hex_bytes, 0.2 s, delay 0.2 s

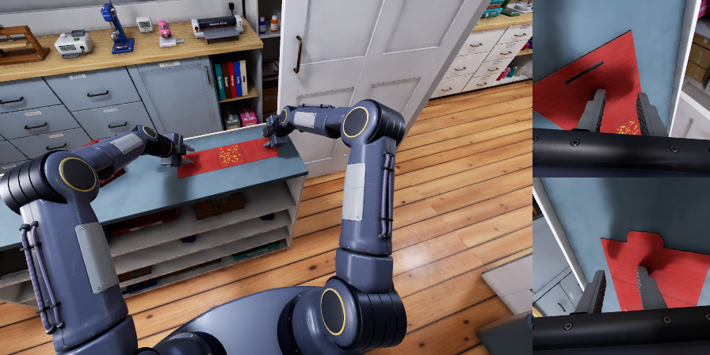R -2 616 698, -40 80 44, 18 54 -82, 37. L -291 616 604, 32 80 50, 4 -54 84, 37. Base. Camera 645, 0 78 63, 100 0 0

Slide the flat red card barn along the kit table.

7E594F722800800800A797446C1764800800800A81800800800
